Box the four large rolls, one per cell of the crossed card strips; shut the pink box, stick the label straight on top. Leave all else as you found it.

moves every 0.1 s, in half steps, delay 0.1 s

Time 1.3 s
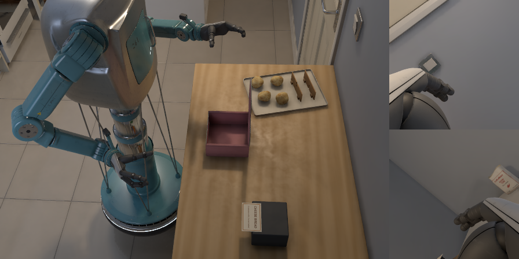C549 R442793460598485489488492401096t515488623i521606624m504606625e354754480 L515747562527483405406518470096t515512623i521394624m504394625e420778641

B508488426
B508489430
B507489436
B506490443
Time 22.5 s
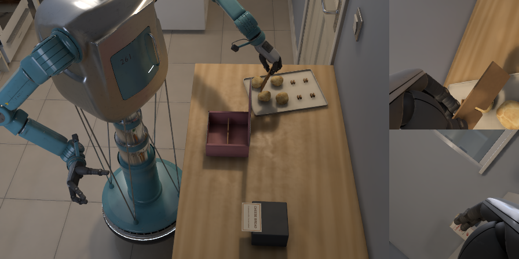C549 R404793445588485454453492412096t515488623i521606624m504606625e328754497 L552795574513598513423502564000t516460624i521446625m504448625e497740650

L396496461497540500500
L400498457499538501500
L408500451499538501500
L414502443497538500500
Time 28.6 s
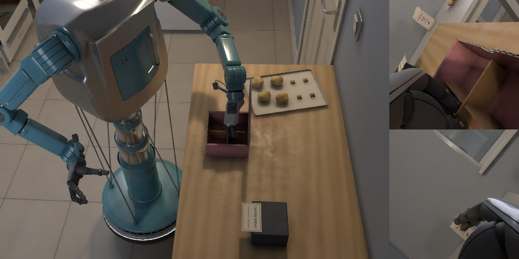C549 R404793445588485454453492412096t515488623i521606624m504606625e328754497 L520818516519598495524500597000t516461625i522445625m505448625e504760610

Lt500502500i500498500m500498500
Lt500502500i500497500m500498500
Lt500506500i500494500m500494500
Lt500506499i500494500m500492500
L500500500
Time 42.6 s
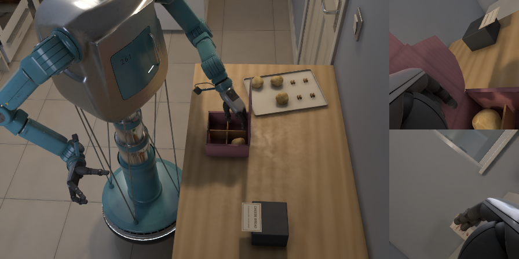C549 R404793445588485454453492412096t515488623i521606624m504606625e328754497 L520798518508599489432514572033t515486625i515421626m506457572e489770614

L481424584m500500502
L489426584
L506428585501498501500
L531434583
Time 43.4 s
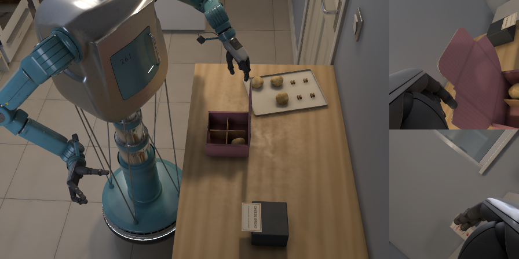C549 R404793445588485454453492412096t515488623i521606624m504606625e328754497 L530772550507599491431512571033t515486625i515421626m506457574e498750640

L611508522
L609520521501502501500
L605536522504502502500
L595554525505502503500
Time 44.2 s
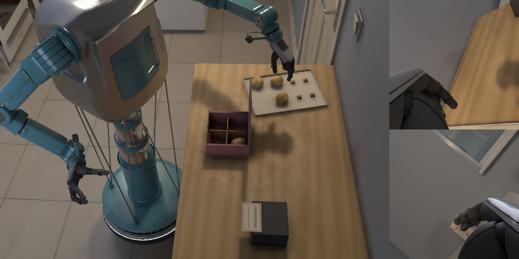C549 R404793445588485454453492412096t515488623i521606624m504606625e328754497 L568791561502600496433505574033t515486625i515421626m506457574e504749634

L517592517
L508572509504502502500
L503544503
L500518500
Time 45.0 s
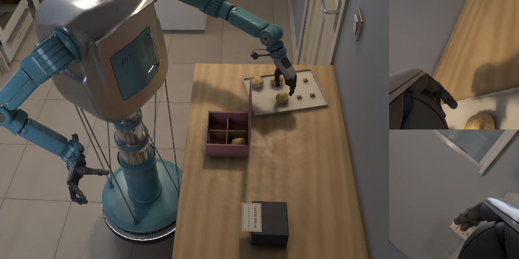C549 R404793445588485454453492412096t515488623i521606624m504606625e328754497 L571809564500600500435500576033t515486625i515421626m506457574e503753630

L496534498t500507500i500492500
L496546498
L497546500
L500540500
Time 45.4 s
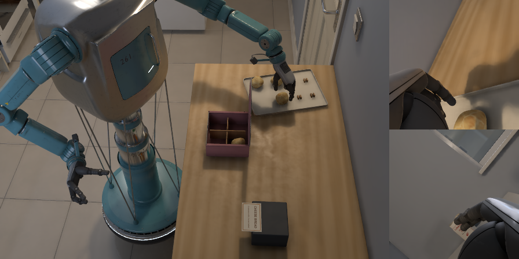C549 R404793445588485454453492412096t515488623i521606624m504606625e328754497 L570816564500600500435500576042t515492625i515413626m506457574e502755629

L500532500
L500518500500498500500
hold
hold
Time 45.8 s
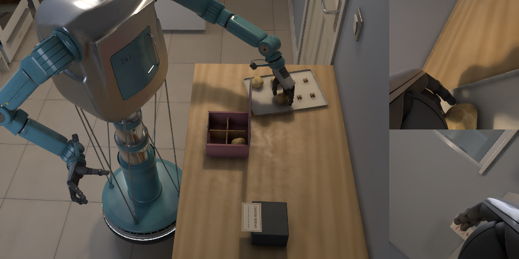C549 R404793445588485454453492412096t515488623i521606624m504606625e328754497 L570822564500600500434500575043t515493625i515413626m506457574e501757626

hold
Lt500496500i500504500
hold
Li500504500
Lt500497500i500504500
Lt500497500i500504500
Lt500497500i500504500
Lt500497500i500505500
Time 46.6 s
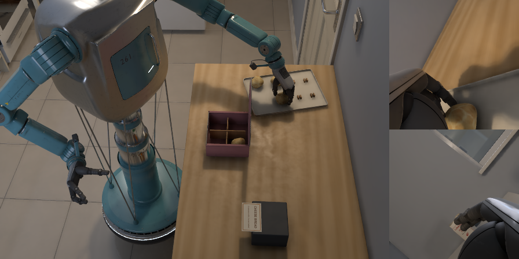C549 R404793445588485454453492412096t515488623i521606624m504606625e328754497 L570822564500600500434500575034t515487625i515421626m506457574e501757626

Lt500497500i500505500
Lt500496500i500505500
Lt500499500i500502500
Lt500495499i500505499m500500498
Lt501494499i501506499m500500497
Lt501492499i501508499m500500497
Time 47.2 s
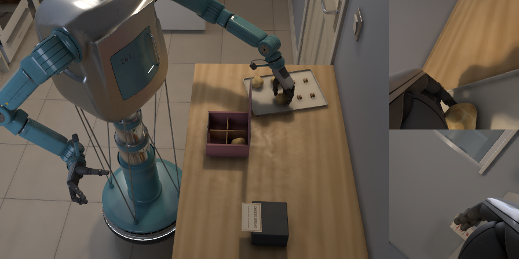C549 R404793445588485454453492412096t515488623i521606624m504606625e328754497 L570822564500600500434500575030t515486624i515424625m506457573e501757626

Lm500500497
L497488500i500507499m500500497
L493466501m500500497
L474450507499498501500m500500497
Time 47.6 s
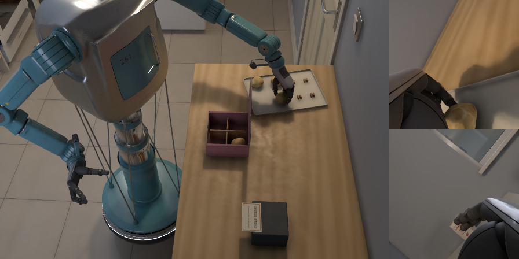C549 R404793445588485454453492412096t515488623i521606624m504606625e328754497 L570820564500600500434500575029t515485624i515425625m506456569e501757627

L443448514497494505500
L417452515495494507500m500500497
L408454517494494505500
L406456514496494504500
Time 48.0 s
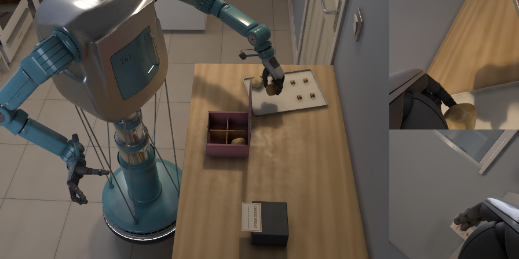C549 R404793445588485454453492412096t515488623i521606624m504606625e328754497 L555808567497600497431501573028t515484624i515426625m506456566e494752642

L405460507497494505500t500494499m500499499
L402466499497496505500t500493499i501507499
L402472489498496504500
L405478472
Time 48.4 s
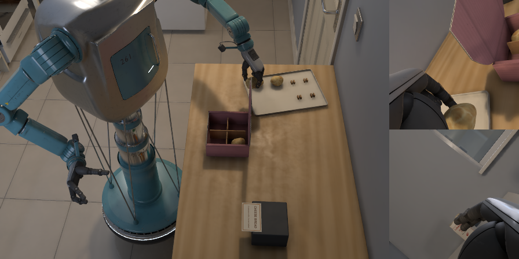C549 R404793445588485454453492412096t515488623i521606624m504606625e328754497 L534801567495600495428500570027t515483624i515426625m506456565e486749651

L414484448
L425492430
L437496417500502500500
L446498409
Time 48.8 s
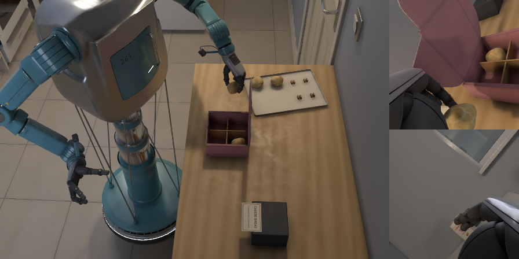C549 R404793445588485454453492412096t515488623i521606624m504606625e328754497 L519799556495600495428500569027t515483624i515427625m506456565e482756646

L453500405501502499500
L459506406501504499500
L461512409501504499500
L466518426501502499500
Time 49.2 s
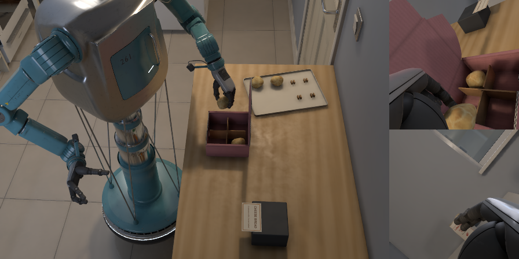C549 R404793445588485454453492412096t515488623i521606624m504606625e328754497 L510799536496600496430500571026t515483624i515427625m506456565e481769627

L479524452
L489522478
L496512493
hold
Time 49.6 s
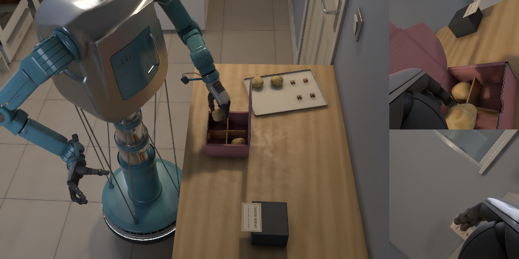C549 R404793445588485454453492412096t515488623i521606624m504606625e328754497 L506804527496600497430500571026t515483624i515427625m506456565e478774616

hold
hold
L500520500
L500540500
L499554501
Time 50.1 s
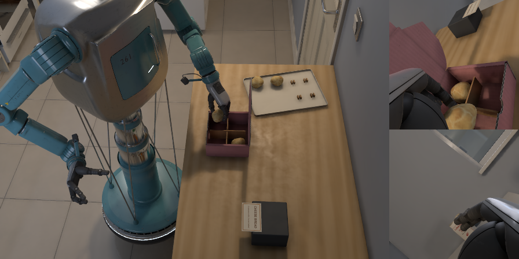C549 R404793445588485454453492412096t515488623i521606624m504606625e328754497 L506805527496600496430500571026t515483624i516427625m506456565e478774616

L500554500
L500546500
L500536500
L500528500
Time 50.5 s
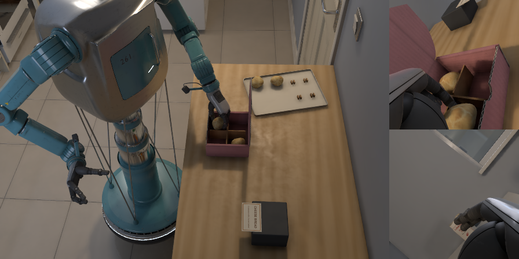C549 R404793445588485454453492412096t515488623i521606624m504606625e328754497 L506817527496600496430500571026t515483624i516427625m506456565e474775618

L500522500
L500514500
hold
hold
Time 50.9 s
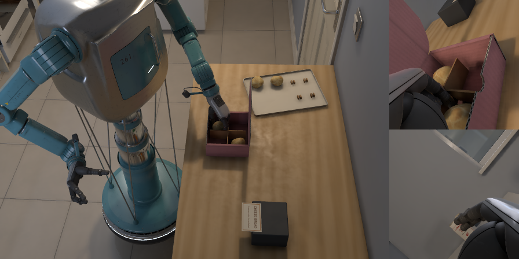C549 R404793445588485454453492412096t515488623i521606624m504606625e328754497 L506821527496600496430500571026t515483624i516427625m506456565e474775618

hold
hold
hold
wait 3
Lt499495500
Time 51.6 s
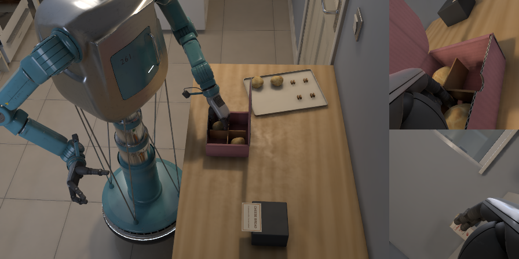C549 R404793445588485454453492412096t515488623i521606624m504606625e328754497 L506821527496600496430500571026t515483624i516427625m506456565e474775618

hold
hold
Lt500493499i501507499
hold
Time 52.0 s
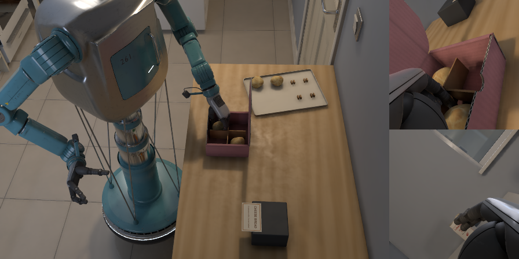C549 R404793445588485454453492412096t515488623i521606624m504606625e328754497 L506821527496600496430500571026t514483624i516427625m506456565e474775618

hold
Lt500496500i500504500
Lt500499500i500501500
Lt500501500i500499500
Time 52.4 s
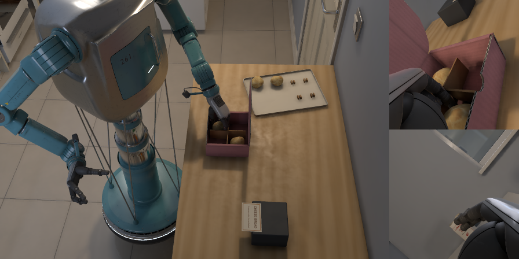C549 R404793445588485454453492412096t515488623i521606624m504606625e328754497 L506821527496600496430500571026t514483624i516427625m506456565e474775618

Lt500502500i500498500
Lt500503500i500498500
Lt500503500i500498500
Lt500503500i500498500
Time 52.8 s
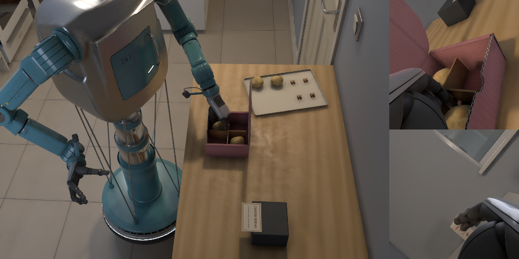C549 R404793445588485454453492412096t515488623i521606624m504606625e328754497 L506821527496600496430500571030t514485624i516425625m506456565e474775618

hold
Lt500502500
hold
L500490500
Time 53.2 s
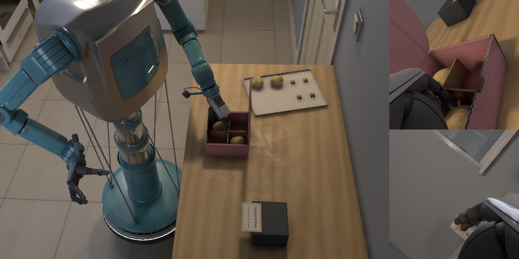C549 R404793445588485454453492412096t515488623i521606624m504606625e328754497 L506821527496600496430500571033t514488624i516423625m506456565e474775618

L500464500
L502440506t500499500i500499500m500500502
L506424516t501498500i500498500m500501505
L515424535m500500506
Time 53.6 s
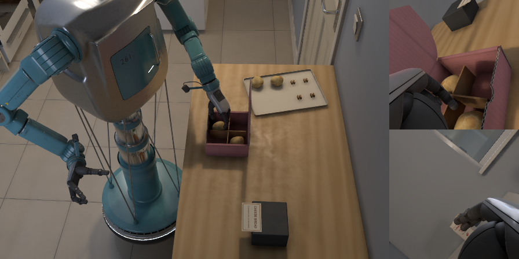C549 R404793445588485454453492412096t515488623i521606624m504606625e328754497 L506812528496600496430500571034t514488624i516423625m506456566e475775618

L527444567498498504500m500500506
L539470591497496505500m500500505
L545488599498496504500
L550498598500496503500
